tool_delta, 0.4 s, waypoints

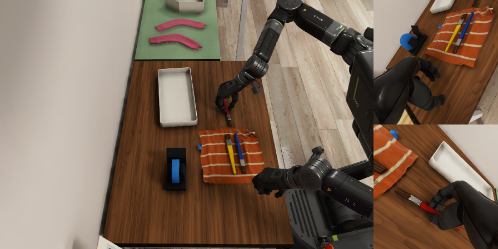R 152 1062 1066, 1 100 0, -100 1 -9, 8, tips 15 34 124, 24 58 125, 7 58 126, -10 41 57, -21 40 52. L 252 995 625, 0 100 0, 85 0 -53, 38, tips 15 -20 124, 24 -73 125, 7 -74 125, -10 -40 66, -21 -39 59. Base. Camera 1078, -1 74 68, 100 1 0

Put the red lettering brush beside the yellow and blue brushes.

R541500463500500501492t501515495i498492497m499492496r499501499l500501499 L541462508499499524499t500500500i500500500m500500500r500500500l500500499 B500500500
